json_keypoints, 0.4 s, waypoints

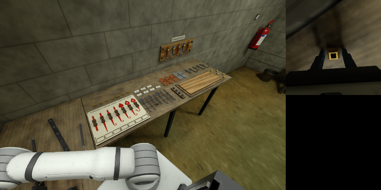R 554 537 16, 0 0 -100, 74 -68 0, 46. Base. Camera -21 90 774, 48 -53 -70, -74 -67 0
{"arm": {"points": [553.9, 537.2, 136.1, 530.1, 559.7, 16.0, 578.8, 515.1, 16.2]}, "base": [0.0, 0.0, 0.000]}

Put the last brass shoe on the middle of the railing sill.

{"arm": {"points": [553.8, 537.0, 132.5, 532.5, 557.5, 12.5, 576.4, 517.4, 12.6]}, "base": [-0.1, 0.0, 0.000]}
